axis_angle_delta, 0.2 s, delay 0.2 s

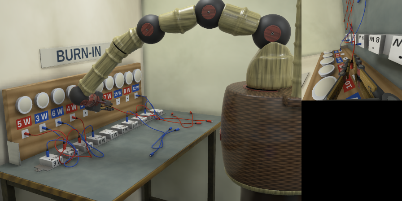R 737 -318 914, -17 -91 -38, 14 35 -92, 10. Base. Camera 238 1284 1309, 17 -96 -22, -98 -17 -3

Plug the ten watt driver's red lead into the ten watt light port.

position: 3.7 -1.7 -2.5; rotation: -0.74 0.06 0.67 0.9; gripper: 0.0
base: 0.0 0.0 0.0
